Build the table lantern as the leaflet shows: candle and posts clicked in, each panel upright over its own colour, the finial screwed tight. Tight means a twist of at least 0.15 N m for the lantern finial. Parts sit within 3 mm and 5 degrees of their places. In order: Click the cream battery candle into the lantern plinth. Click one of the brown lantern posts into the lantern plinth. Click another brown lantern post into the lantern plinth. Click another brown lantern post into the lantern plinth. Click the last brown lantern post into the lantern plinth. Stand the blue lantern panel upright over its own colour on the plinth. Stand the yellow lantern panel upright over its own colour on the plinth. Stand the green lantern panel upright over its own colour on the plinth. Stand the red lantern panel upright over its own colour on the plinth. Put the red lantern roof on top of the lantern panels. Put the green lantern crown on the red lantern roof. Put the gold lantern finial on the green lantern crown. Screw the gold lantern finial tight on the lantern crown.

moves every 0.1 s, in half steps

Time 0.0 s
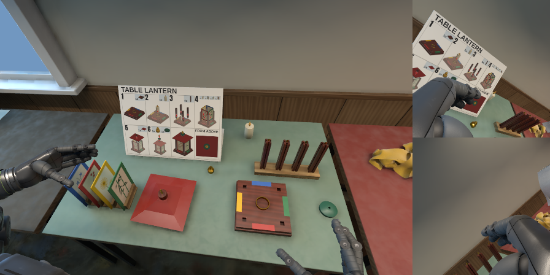C548 R544614283470516594590472534096t515488623i521606624m504606625r487607622l472604602e550691223 L414612331598517492494489401096t515512623i521394624m504394625r487393622l472396602e321667307

R498498499 L498498499
R503496510499500497500t500506501i500494501m500494500r500494500l500496502 L499498502506500507500
R510496528496498494500t500511501i500489501m500488500r500488500l500491504 L500500506514500519500
R514494540491494486500t500511501i500488501m500488500r500488500 L501500509518500525500
R516494545484492476500t500512500i500488500m500488500r500488500 L501500509519500527500
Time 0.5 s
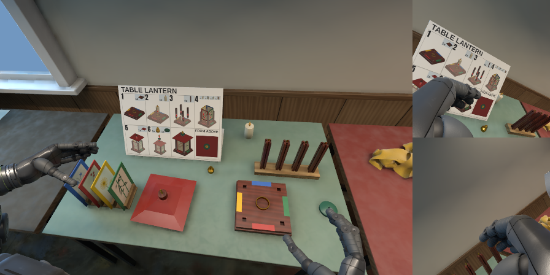C548 R547614290468524592586467538080t515499624i521594626m504595625r488595622l472596606e551689223 L414613333595531494494498400096t515512623i521394624m504394625r487393622l472396602e322664307

R516494547481490473500t500512500i500489500m500488500r500489500l500495503 L501500507520502530500
R516494547481490473500t500510501i500496500m500497500r500494500l501494503 L500498506522502530500
R514492545481490473500t500502500m500499500r500499500l501492503 L500498504523500529500
R514492545480490470500t500502500i500499500m500499500r500498500 L502498505521500528500
R514492545480490470500t501515499i500491500m500494500 L502498505521500528500
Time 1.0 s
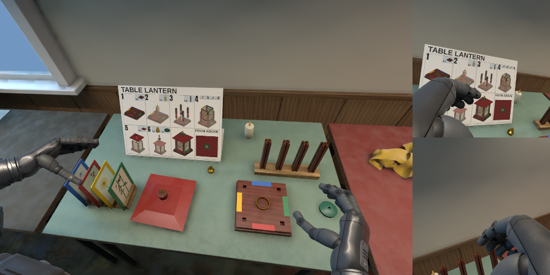C548 R551614303469549582571455554063t515509625i521586626m504587625r488587622l473587610e555676221 L415614335583556502491516402096t515512623i521394624m504394625r487393622l472396602e324655309

R516494545481490471500t500501500i500498500m500498500 L502498505523500529500
R514494545481490471500t500506500i500496500m500497500 L502500505522500530500
R514494546481490473500t499493500i500503500m500501500 L502500505520500530500
R512492546481490473500m500499500 L502500505521500528500
R512492546481490471500 L502500505521502528500
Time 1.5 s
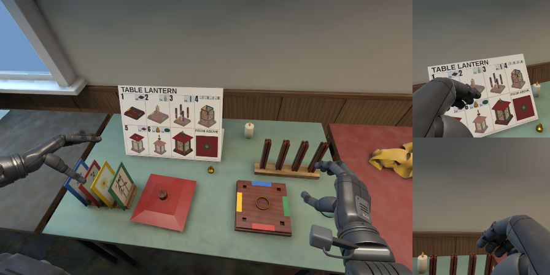C548 R556613315478570567552450569058t515511625i521584626m504584625r488585622l473587610e557658219 L415616338564575515484532407096t515512623i521394624m504394625r487393622l472396602e327647310

R512496546481490471500 L502500505521502528500
R514498546481492471500t500499500 L502500505523500529500
R514498546481492471500 L503500503522500530500
R512498546480490470500 L503502503520500530500
R512502546479490472500 L503502503521500528500
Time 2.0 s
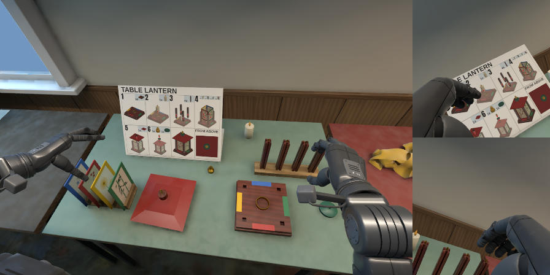C548 R561614328494586551531453583059t515510625i521584626m504584625r488585622l473587610e555637222 L416617340542586530473544414096t515512623i521394624m504394625r487393622l472396602e330640310

R510504545481490473500 L503502503521500528500
R510506545481490471500 L504502506521502528500
R512508546481490471500 L505504509521502528500
R514510546484492476500 L501504507516500519500
R514510545490494483500
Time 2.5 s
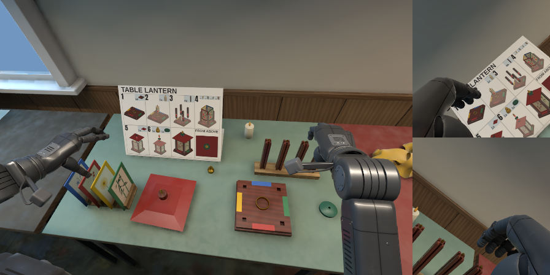C548 R565618341511593535513463592059t515510625i521584626m504584625r488585622l473587610e549621233 L416618343522587545462550422096t515512623i521394624m504394625r487393622l472396602e333636310

R509506532 L496500499501500503500
R503500514500500496500
R498496499501500498500
L499496497
hold
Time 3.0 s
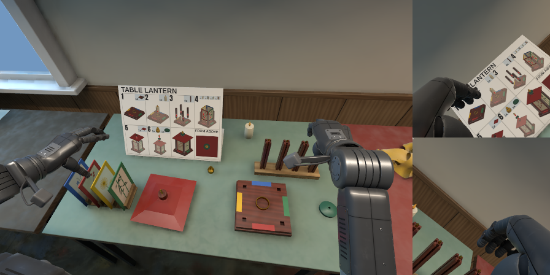C548 R566619344513593535511464593059t515510625i521584626m504584625r488585622l473587610e547619237 L416618343522587545461550422096t515512623i521394624m504394625r487393622l472396602e333635310

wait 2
R497494497 L495498496
L495496496
hold
R497496497
hold
B500500501
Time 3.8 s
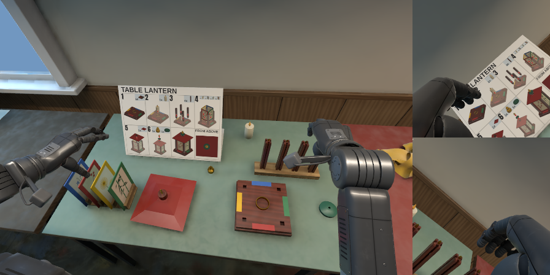C548 R566618343513593535511464593059t515510625i521584626m504584625r488585622l473587610e547619237 L416618343522587545461550422096t515512623i521394624m504394625r487393622l472396602e333635310

B503498511
B509495528
Rm500501500 B515492544
B518490554
B519489557
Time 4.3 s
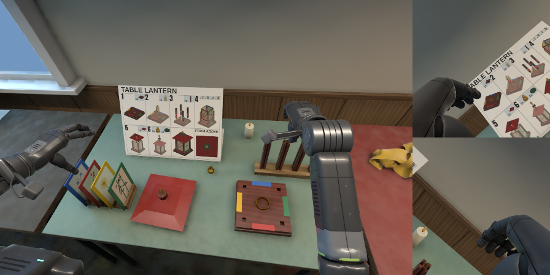C548 R552619366509593536500464593059t515510625i521584626m504584625r488585622l473587610e546619258 L403618348516587547471550418096t515512623i521394624m504394625r487393622l472396602e324635305

B517490552
B513493540
B507496521
hold
hold
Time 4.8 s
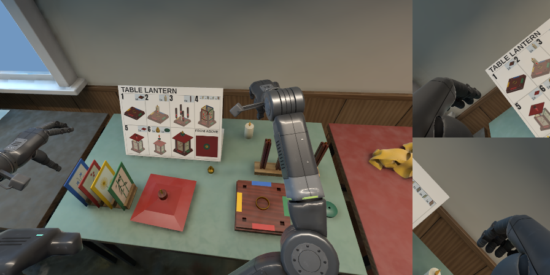C548 R535618387505593537488464593060t515510625i521584626m504585625r488585622l473587610e543619278 L390618350511587549481550415096t515512623i521394624m504394625r487393622l472396602e316635298

hold
hold
hold
hold
hold
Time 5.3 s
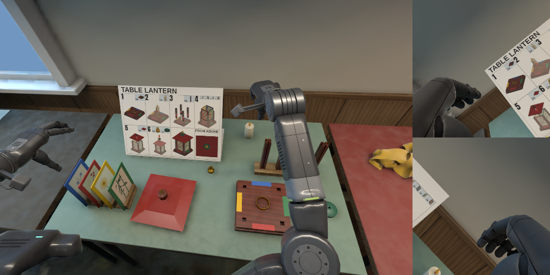C548 R536618386505593537488464593060t515510625i521584626m504585625r488585622l473587610e543619278 L390618350510587549481550415096t515512623i521394624m504394625r487393622l472396602e317635298

R498498499
R498512510500498496500
R499528525497498490500
R498544538492494482500
R498554547489492474500
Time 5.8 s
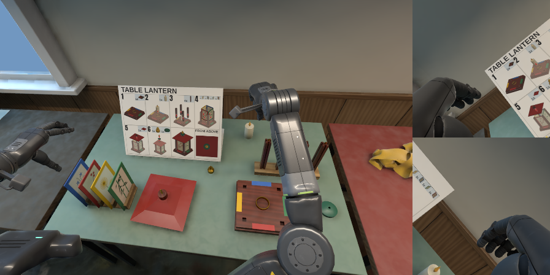C548 R536625392511593534484468593060t515510625i521584626m504585625r488585622l473587610e541619282 L390618350510587549481550415096t515512623i521394624m504394625r487393622l472396602e317635298

R497556551489490470500
R497558551489490468500
R497562551489488468500
R499564551487488467500
R498562549487490467500
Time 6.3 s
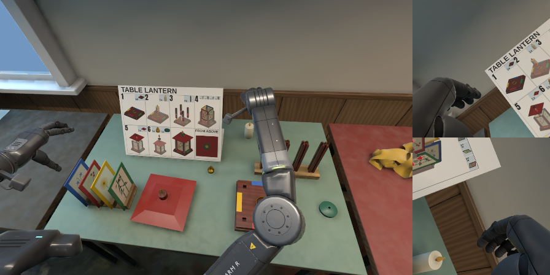C548 R537642406535590526467486593060t515510625i521584626m504585625r488585622l473587610e532619296 L390618350510587549481550415096t515512623i521394624m504394625r487393622l472396602e317635298

R497562546489490470500
R498556536493492475500
R499550525496494483500 L499498497
R497540512
R497532501499500497500
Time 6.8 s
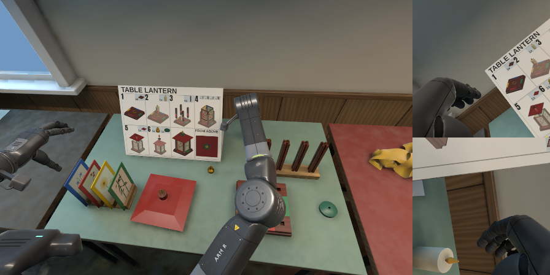C548 R537657415550584522460500592060t515510625i521584626m504585625r488585622l473587610e526623305 L390618350510587549481550415096t515512623i521394624m504394625r487393622l472396602e317635298

R499516497
hold
hold
hold
hold
R498510499
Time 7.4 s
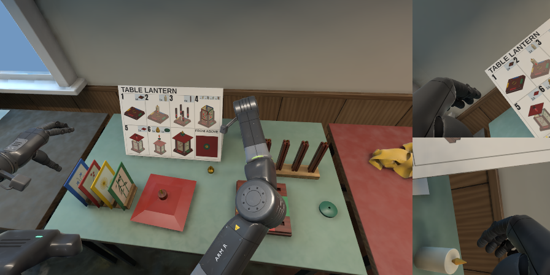C548 R537659415550584522460500592060t515510625i521584626m504585625r488585622l473587610e526623305 L390618350510587549481550415096t515512623i521394624m504394625r487393622l472396602e317635298

R495526502
R496540500
R496548499
R499546497
R499536497
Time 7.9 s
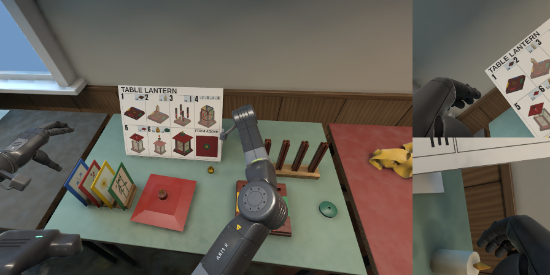C548 R537670416550584522460500592060t515510625i521584626m504585625r488585622l473587610e527626306 L390618350510587549481550415096t515512623i521394624m504394625r487393622l472396602e317635298

R499526497
R499520497
hold
R497500497
R497496497
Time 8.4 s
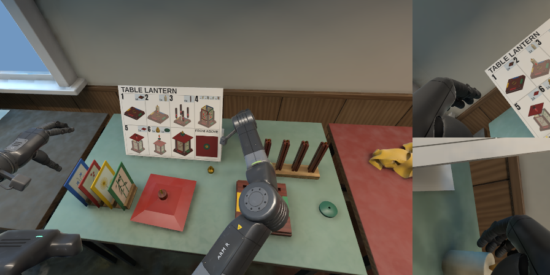C548 R537675416550584522460500592060t515510625i521584626m504585625r488585622l473587610e528628306 L390618350510587549481550415096t515512623i521394624m504394625r487393622l472396602e317635298

hold
Rt501507500i500493500m500494500
Rt502513501i501496501m499497502
Rt501514500i502492500m499492499
Rt501515499i502492499m500493498
Rt502515498i501492499m500492498
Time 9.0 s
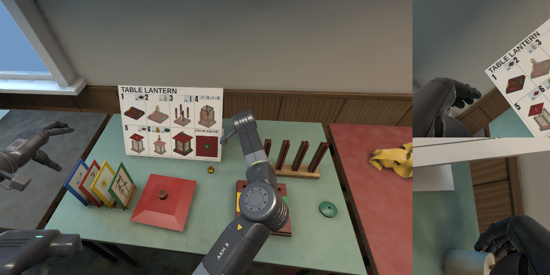C548 R537675416550584522460500592034t516526625i523575625m503576624r488585622l473587610e528628306 L390618350510587549481550415096t515512623i521394624m504394625r487393622l472396602e317635298

Rt502515498i500492499m500493498
Rt501514498i500492499m500493498
Rt500514497i500492499
Rt499514497
Rt498515497
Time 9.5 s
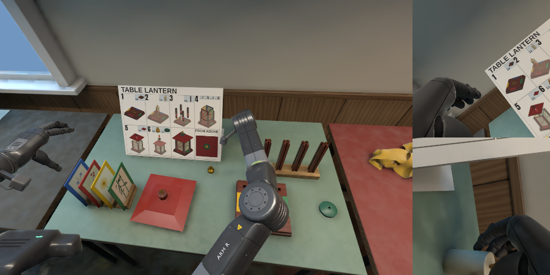C548 R537675416550584522460500592031t516528625i524574626m503574624r488585622l473587610e528628306 L390618350510587549481550415096t515512623i521394624m504394625r487393622l472396602e317635298

hold
Rt500515497i499493499
hold
R499494497
R498476495
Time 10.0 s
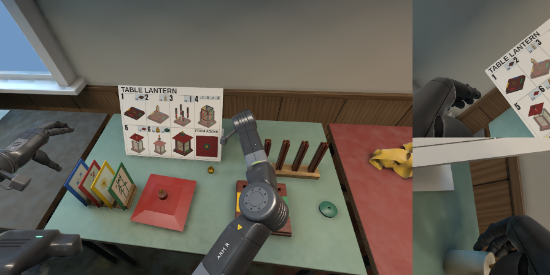C548 R537675416550584522460500592031t515528626i524574626m503575624r488585622l473587610e528628306 L390618350510587549481550415096t515512623i521394624m504394625r487393622l472396602e317635298

R495454491
R488436471503498499500
R481432451
R476430432500500500500
R470432423
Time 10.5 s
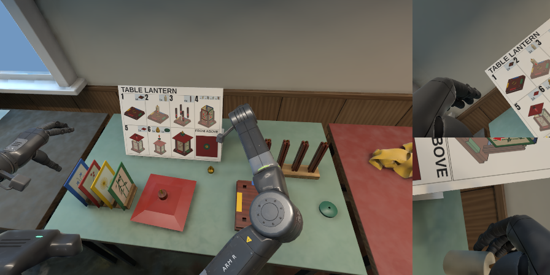C548 R533659405550583523459499591031t515528626i524574626m503575624r488585622l473587610e532621297 L390618350511587549481550415096t515512623i521394624m504394625r487393622l472396602e317635298

R471438426
R474446436
R478456446
R481464456
R489478474
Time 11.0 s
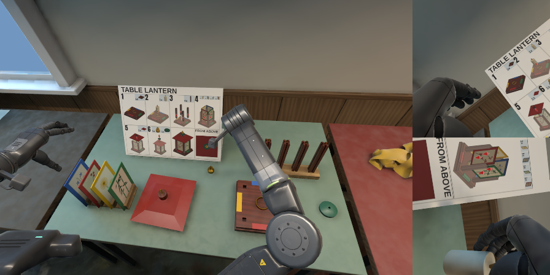C548 R527647390550583523459499591031t515528626i524574626m503575624r488585622l473587610e538616285 L390618350510587549481550415096t515512623i521394624m504394625r487393622l472396602e317635298

hold
hold
hold
R499494497
R498488495 L498490495
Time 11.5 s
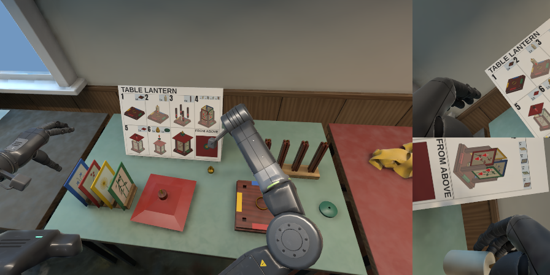C548 R527647390550584522459500591031t515528626i524574626m503575624r488585622l473587610e538616284 L390618350510587549481550415096t515512623i521394624m504394625r487393622l472396602e317635298

R498478495e494480498 L499482493e506494500
R498468495e493464495 L499472493502500501500e509488499
R499460493503500499500e491454494 L499464491e507478492
R500460494e491450496 L499460493e506472490
R499454497e488444497 L499454497e509466488
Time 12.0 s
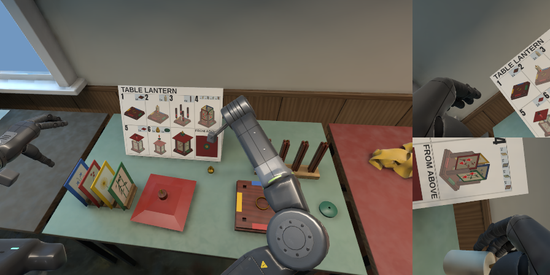C548 R527637389551583523460499591031t515528626i524574626m503575624r488585622l473587610e537607282 L390609349510586549481550416096t515512623i521394624m504394625r487393622l472396602e319630297

R496444499502500501500e486440497 L499446497e510460487
R497442497e486442499 L496444499e510460487
R499450497e487448499 L497452497e508464486
R499456497e489452500 L499458497503500499500e506466485
R499458497e489454500 L498460499e505466487
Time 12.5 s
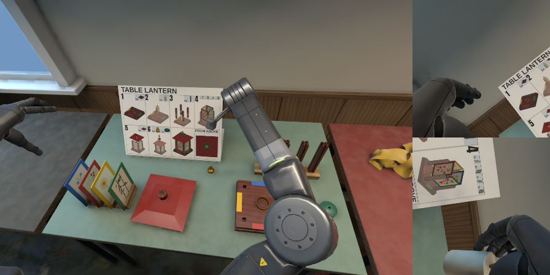C548 R527624389550583524460498591031t515528626i524574626m503575624r488585622l473587610e534592281 L390596348510586550481551416096t515512623i521394624m504394625r487393622l472396602e321619293

R497460497e489456500 L498460499500500500500e505466487
R498460499e491458501 L499462497e507466488
R498458499e491456501 L497460497e505464487
R497458497e491454501 L497460497e503464486
R497456497e489454500 L496456499e505462487
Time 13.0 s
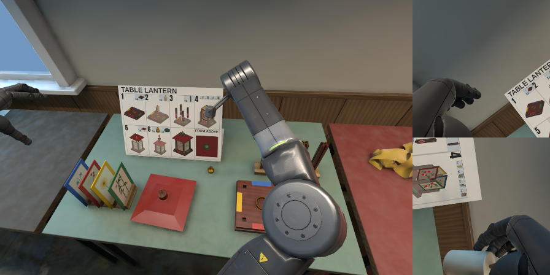C548 R527613389550583524460498591031t515528626i524574626m503575624r488585622l473587610e531579280 L390585348510586550481551416096t515512623i521394624m504394625r487393622l472396602e322609289

R499456497e491458501 L498458499e506464490
R498460499e490460503 L498460499e506466490
R498458499e490460503 L498458499e508464490
R496456499e490460503 L498458499e506464491
R497458497e493462501 L497460497e506466491
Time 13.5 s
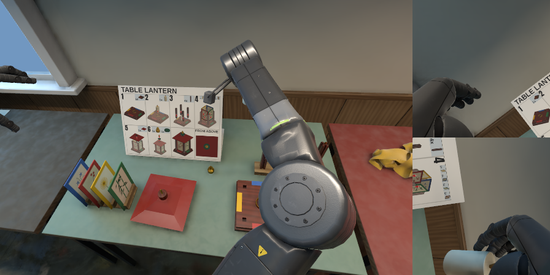C548 R527603389550583524460498591031t515528626i524574626m503575624r488585622l473587610e529568280 L390574349510586550481551416096t515512623i521394624m504394625r487393622l472396602e324599286

R497460497e493462501 L497462497e506466491
R499460497e492462503 L498462499e506466491
R498462499e492464503 L498464499e505466493
R498462499500500500500e494466504 L496464499e507468494
R496460499e494464504 L496462499e507466494
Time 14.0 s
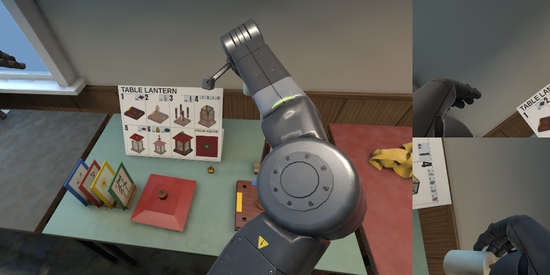C548 R527593389550583523460499592031t515528626i524574626m503575624r488585622l473587610e527558280 L390565349510586550481551416096t515512623i521394624m504394625r487393622l472396602e325590284

R496454499e492460503 L498456499e509460495
R497456497e492462503 L499458497498500499500e508462497
R497462497e494466504 L499462497e508468497
R499464497e494468504 L496464499e505470498
R498466499e496470505 L496468499e503472497
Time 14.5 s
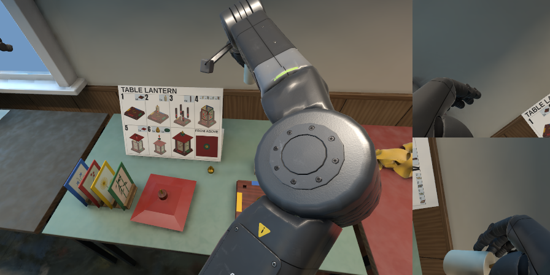C548 R527583390550583523460499592031t515528626i524574626m503575624r488585622l473587610e526548280 L390555350510587549481550415096t515512623i521394624m504394625r487393622l472396602e327580283

R499466497498500499500e496470505 L497468497e505474498
R497462497e496466505 L499462497e506470500
R497460497e497464503 L498462499e506468500
R499462497e499466504 L496464499e506470500
R498466499e499466502 L497468497e506474500
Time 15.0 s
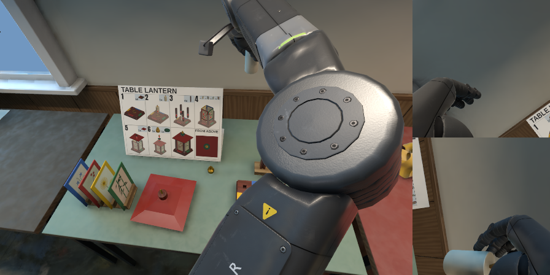C548 R527574390550583523460500591031t515528626i524574626m503575624r488585622l473587610e525539281 L390546350510587549481550415096t515512623i521394624m504394625r487393622l472396602e328572283

R496474499e501470503 L499474497e506480502
R497484497e501484503 L499486497e507492503
L497494497e509500506
Re497502501 L497496497e506502502
hold
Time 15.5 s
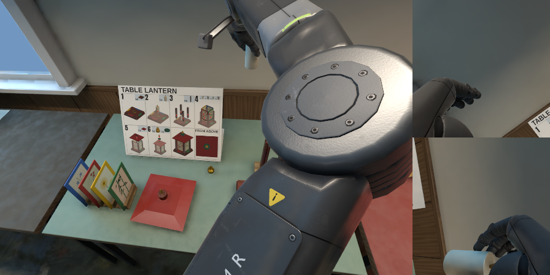C548 R527572390550583523460500591031t515528626i524574626m503575624r488585622l473587610e526534281 L390543350510587549481550415096t515512623i521394624m504394625r487393622l472396602e330570283

hold
hold
R500512485
R502534468500498500500
R506552453500496500500
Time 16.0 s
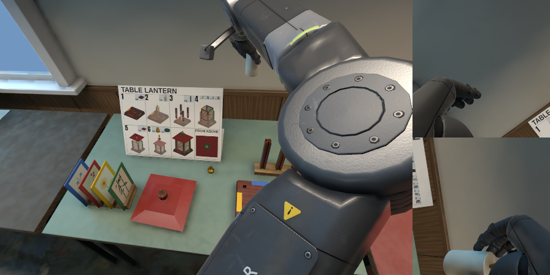C548 R528577386550583523459500591031t515528626i524574626m503575624r488585622l473587610e529535278 L390543350511587549481550415096t515512623i521394624m504394625r487393622l472396602e330570283

R507564445500496500500
R510574437498494499500
R510582433497492501500
R509586430499492502500
R509586430499492502500
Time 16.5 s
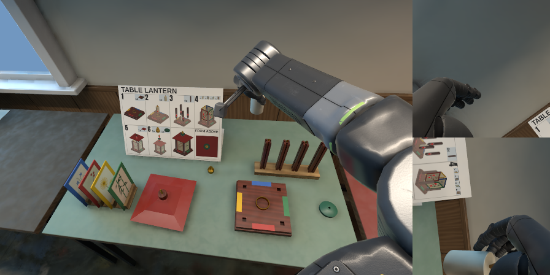C548 R531599369548584526453500588031t515528626i524574626m503575624r488585622l473587610e543542265 L390543350511587549481550415096t515512623i521394624m504394625r487393622l472396602e330570283

R509584430497492501500
R509584430498492499500
R509586430498492499500
R510586431497490501500
R511586429497492501500
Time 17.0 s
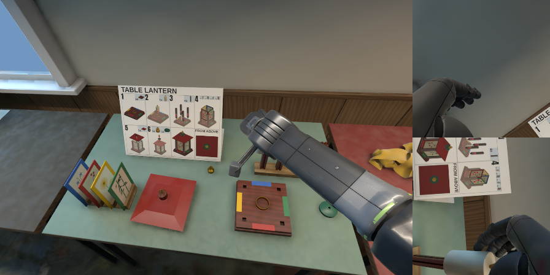C548 R534623351546584529446501584031t515528626i524574626m503575624r488585622l473587610e556560250 L390543350511587549481550415096t515512623i521394624m504394625r487393622l472396602e329570283

R509586428500492500500
R508586432500492500500e514640422
R507586434497492501500
R509582439498492499500
R507576451500494500500
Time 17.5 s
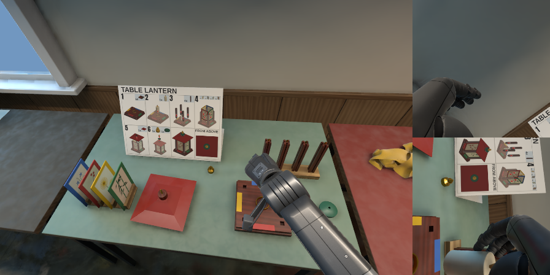C548 R537647334543585531440501580031t515528626i524574626m503575624r488585622l473587610e558593230 L390543350510587549481550415096t515512623i521394624m504394625r487393622l472396602e329570283

R504568463498496499500
R501558475
R501548487
R500534496
R498516499
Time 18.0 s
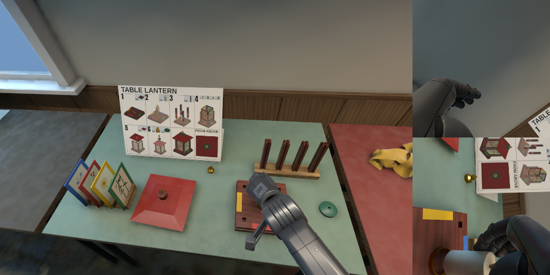C548 R538661330543585531439502579031t515528626i524574626m503575624r488585622l473587610e556600225 L390543350510587549481550415096t515512623i521394624m504394625r487393622l472396602e329570283

hold
R498498499
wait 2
R498500499499500502500
R499506502497500503500
R501508503494500504500
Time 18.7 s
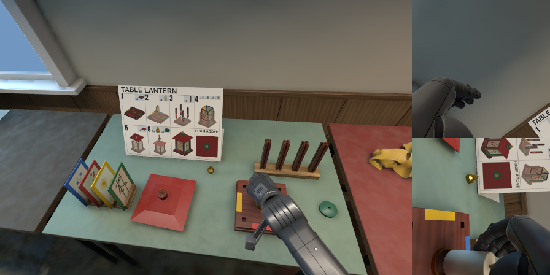C548 R538662330542586530439502579031t515528626i524574626m503575624r488585622l473587610e557600226 L390543350510587549481550415096t515512623i521394624m504394625r487393622l472396602e329570283

R501506503494500504500
R501506503496500505500
R499508502497500503500
R500506500
R498506499
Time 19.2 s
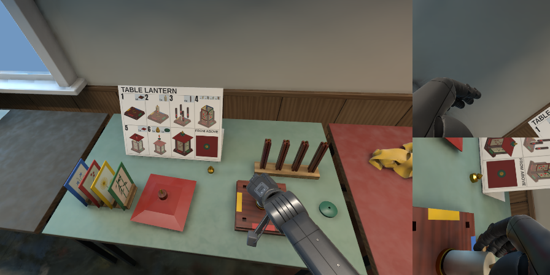C548 R538665331539588527439503579031t515528626i524574626m503575624r488585622l473587610e557597229 L390543350510587549481550415096t515512623i521394624m504394625r487393622l472396602e329570283

R498508499
R498508499
R498506499
R499506497
R499508497
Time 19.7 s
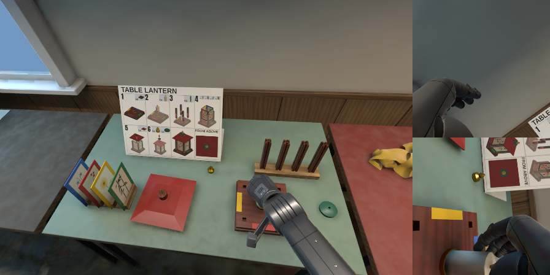C548 R538667331539588527439503579031t514528626i524573626m503575624r488585622l473587610e557599229 L390543350510587549481550415096t515512623i521394624m504394625r487393622l472396602e329570283

R498510499
R500496500
hold
hold
hold
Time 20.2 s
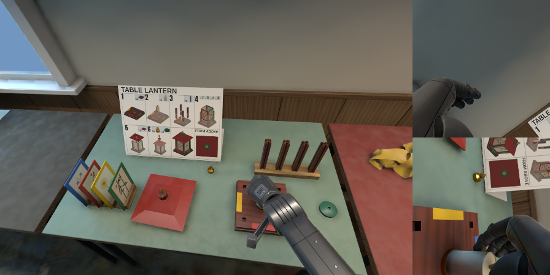C548 R538667331539588526439503579031t515527626i524573626m503574624r488585622l473587610e557599229 L390543350510587549481550415096t515512623i521394624m504394625r487393622l472396602e330570284

hold
hold
hold
R499494502
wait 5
Rt500508498i500497499m500497499
Rt500501500i500499500m500499500
Rt500499500i500501500m500501500r500501500l500501500
R499496502t500499500i500502500m500502500r500502500
Rt499498500i500503500m500503500r500503500l500502499
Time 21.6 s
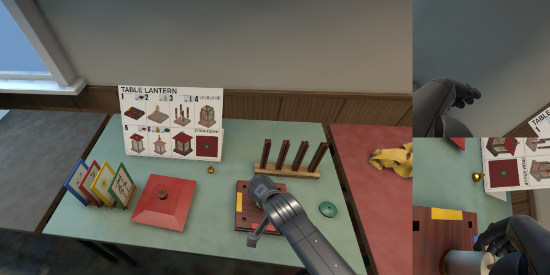C548 R538666331539588527439503579035t516524626i524575626m503575624r488586622l473588609e557598230 L390543350510587549481550415096t515512623i521394624m504394625r487393622l472396602e329570283

Rt499498499i500503500m500503500r500504500l500503499
Rt499490498i499508500m500509501r500508500l500508497
Rt499486498i498509500m500512501r500510500l500509497
Rt500489499i498506500m501509501r500507500
Rt500495500i498501500m501503501r500502500l500502499
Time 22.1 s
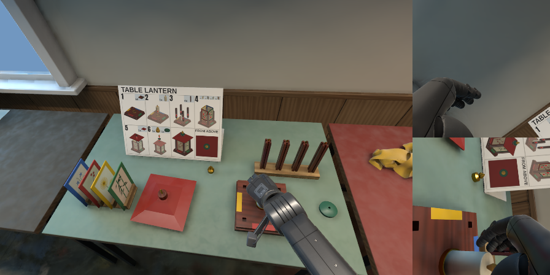C548 R538666331539588527439503579059t515511625i522584626m504587625r487597622l473596606e557599230 L390543350510587549481550415096t515512623i521394624m504394625r487393622l472396602e329570283

Ri499497500m501498500r500498500l499500500
Rt500501500m500497500r500496500l499499501
R495488496m500496500r500495500l499498501
R487470490m500496500r500495500l500498501
R482450491500502500500r500495500l500497501
R484434498501506498500r500496500l500496501
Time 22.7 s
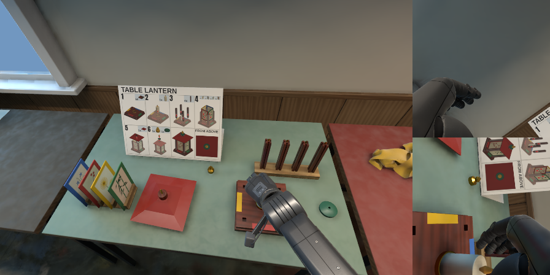C548 R536661330539588526439503579054t515512625i521581626m504582625r488590622l472593608e557597228 L390543350510587549481550415096t515512623i521394624m504394625r487393622l472396602e329570283

R495428517501516498500r500496500l500496501
R514436540501526498500r500496500l500496501
R524446553503530499500r500495500l500496501e507452559
R526460547503530497500r500495500l500496500e503460553
R527466541503526497500r500497500l500496500e493506540
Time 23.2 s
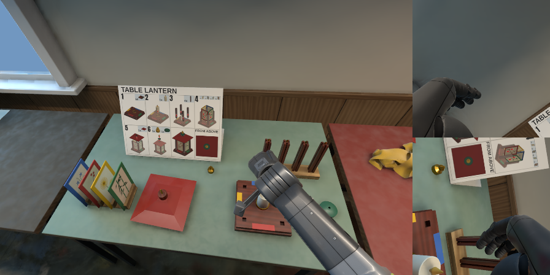C548 R540646339546587518458503591054t515512625i521581626m504581625r488583622l473586609e558589238 L390543350510587549481550415096t515512623i521394624m504394625r487393622l472396602e329570283

R528466543503526497500e481554536
R530462553503532497500
R535456564503536497500
R536454566503536497500
R537458564503536497500
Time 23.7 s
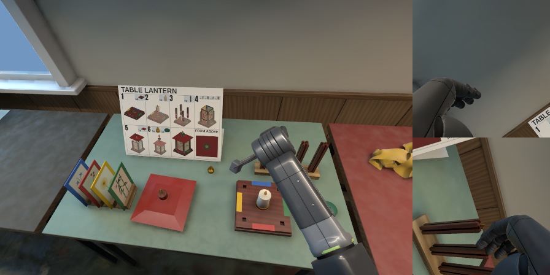C548 R550636354551586505487502599054t515512625i521581626m504581625r488582622l472584609e550604253 L390543350510587549481550415096t515512623i521394624m504394625r487393622l472396602e329570283

R539460565504536495500
R536470562504532495500
R529490551503522497500
R523508533503512497500
R512520513
